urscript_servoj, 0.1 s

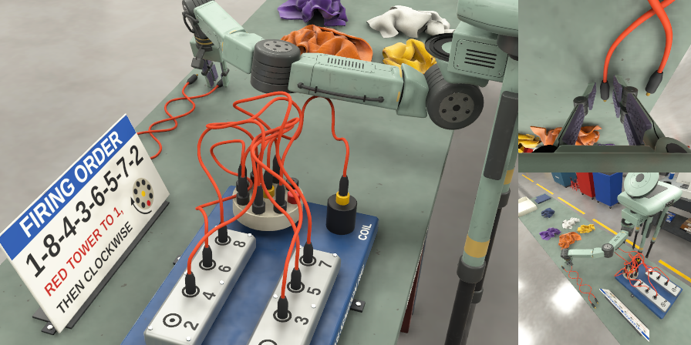R joints -24 97 94 65 67 76 -130, 864 -181 28, 1 -35 -94, 100 1 1, 28. Torso joints 619. Base. Camera 22 1333 911, 35 -74 -57, -90 -43 0
servoj([-0.4216, 1.6888, 1.6367, 1.1431, 1.1713, 1.3222, -2.2665])
rq_move(195)
set_torso([0.619])
set_base([0.000, 0.000, 0.0000])

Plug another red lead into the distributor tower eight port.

servoj([-0.4207, 1.6848, 1.6395, 1.1441, 1.1744, 1.3171, -2.2666])
